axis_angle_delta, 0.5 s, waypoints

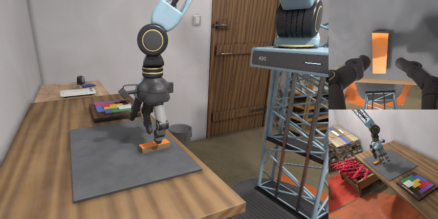R 700 -5 65, -1 -5 -100, -5 -100 5, 44, tips 0 -35 176, 30 120 161, 0 32 178, -30 125 156. Camera 989 606 357, -45 -84 -31, -88 48 -2

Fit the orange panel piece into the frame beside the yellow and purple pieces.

position: -0.1 0.4 -0.3; rotation: 0.62 -0.33 0.71 0.7; gripper: 4.4; thumb: 0.0 -0.1 0.0; index: 0.0 0.5 -0.4; middle: 0.0 0.0 0.0; ring: 0.0 0.0 0.0
